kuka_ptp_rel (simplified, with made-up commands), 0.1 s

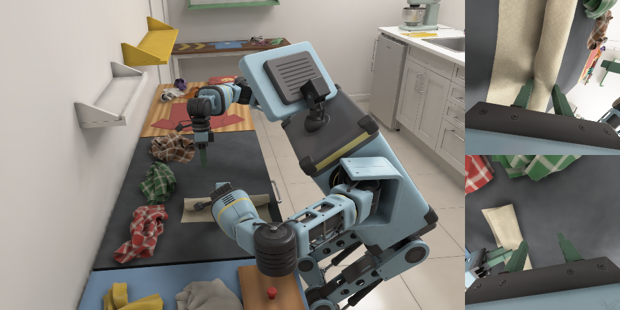R joints 146 39 -97 99 112 -86 59, 530 -156 918, -1 17 -99, 0 -99 -17, 59. L joints 128 41 -99 116 -72 33 -117, 467 -2 834, 1 -79 -62, -1 -62 79, 38. Torso joints 264. Base. Camera 476 1108 1600, -4 -88 -46, -100 7 -4

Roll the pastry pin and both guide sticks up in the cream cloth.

R: PTP_REL {A1 -0.97, A2 -2.16, A3 0.37, A4 -0.86, A5 -0.59, A6 1.36, A7 1.40}
L: GRIP(34.4)
